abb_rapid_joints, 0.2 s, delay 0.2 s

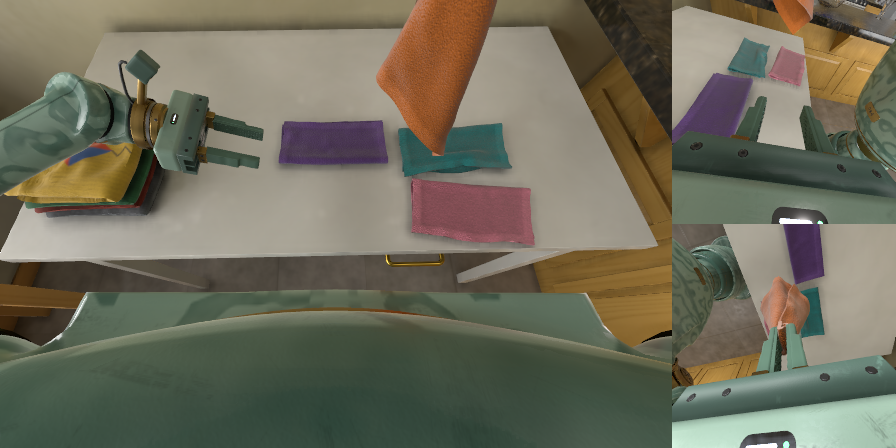R joints 149 20 -106 80 -90 127 -77, 449 -100 1253, 0 -1 -100, 100 0 0, 8. L joints 47 65 -52 118 145 -55 -58, 404 133 962, -1 -94 -34, -100 0 1, 44. Torso joints 283. Base. Head 0 69. Camera 145 0 1292, 36 0 -93, 0 -100 0
T_ROB_R: MoveAbsJ [149.0,20.3,-105.9,80.5,-90.5,126.6,-76.8], vmax, fine, tool0;
T_ROB_R: g_MoveTo 8.4;
T_ROB_L: MoveAbsJ [46.9,65.4,-52.5,118.0,145.4,-55.0,-57.5], vmax, fine, tool0;
T_ROB_L: g_MoveTo 44.5;
Set_torso [283.0];
Set_base [0.0,0.0,0.0];
Set_head [0.1,68.8];

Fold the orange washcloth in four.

T_ROB_R: g_MoveTo 4.6;
